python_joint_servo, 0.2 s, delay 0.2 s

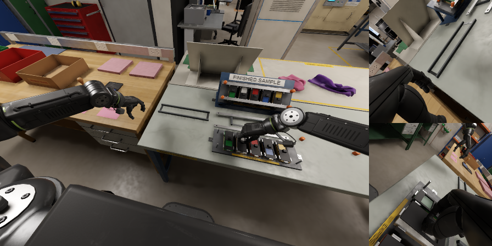R joints 91 57 -113 102 123 -46 -64, 460 -183 929, -2 2 -100, 3 100 2, 0, tips 13 33 105, 13 55 105, 5 38 52, -8 36 47, -18 35 43. L joints 68 84 -78 118 71 -46 19, 473 328 981, 0 0 -100, -94 35 0, 50, tips 12 -8 104, 20 -70 105, 6 -71 106, -8 -34 55, -18 -33 50. Torso joints 762. Base. Camera 127 17 1425, 60 14 -79, 22 -97 0
right.servo_j([1.588, 1.001, -1.969, 1.772, 2.154, -0.798, -1.122])
right.gripper.move(0.000)
right.move_thumb(0.013, 0.033, 0.105)
right.move_index(0.013, 0.055, 0.105)
right.move_middle(0.005, 0.038, 0.052)
right.move_ring(-0.008, 0.036, 0.047)
right.move_little(-0.018, 0.035, 0.043)
left.servo_j([1.179, 1.461, -1.366, 2.055, 1.247, -0.803, 0.338])
left.gripper.move(0.050)
left.move_thumb(0.012, -0.008, 0.104)
left.move_index(0.020, -0.070, 0.105)
left.move_middle(0.006, -0.071, 0.106)
left.move_ring(-0.008, -0.034, 0.055)
left.move_little(-0.018, -0.033, 0.050)
torso.move(0.762)
base.move(0.000, 0.000, 0.000)

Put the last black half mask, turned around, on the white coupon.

right.servo_j([1.558, 1.005, -1.934, 1.739, 2.237, -0.839, -1.176])
right.move_thumb(0.013, 0.048, 0.098)
right.move_index(0.015, 0.041, 0.101)
left.move_middle(0.006, -0.070, 0.106)
